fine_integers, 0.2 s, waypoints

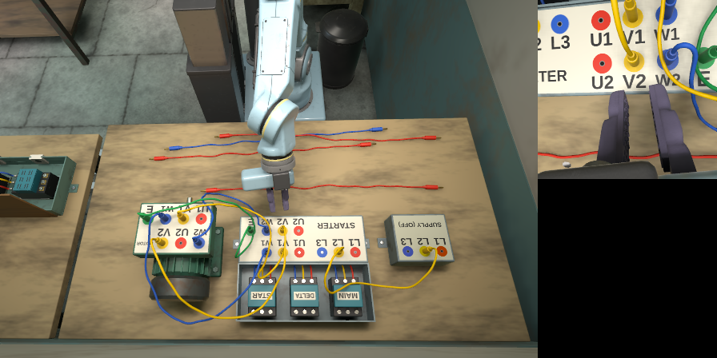R 19 -526 118, 7 -63 -77, -99 -13 1, 17. Base. Camera 13 -753 779, -3 40 -92, 100 -1 -4
1886,-52604,11785,19522,-17143,6905,1689,0,0,0

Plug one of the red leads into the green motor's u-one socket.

1027,-50856,13068,21028,-16888,6337,1690,-1,3,-1
